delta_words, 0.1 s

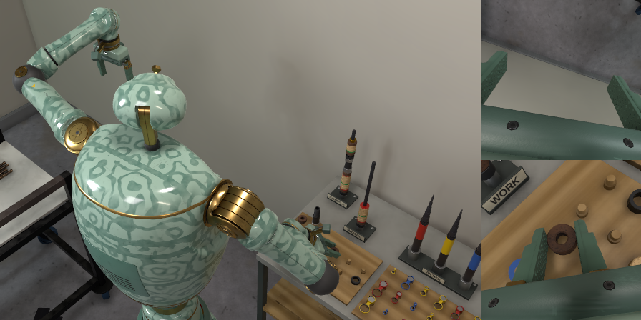R 290 1479 1104, 74 65 17, 22 0 -98, 30. L -425 1058 1504, 0 100 0, -84 0 54, 110. Base. Camera 1536, -1 69 72, 100 1 0

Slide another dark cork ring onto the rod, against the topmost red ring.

R right 11 up 47 away 11 tipaway 0 close 9 L right 0 B500500500
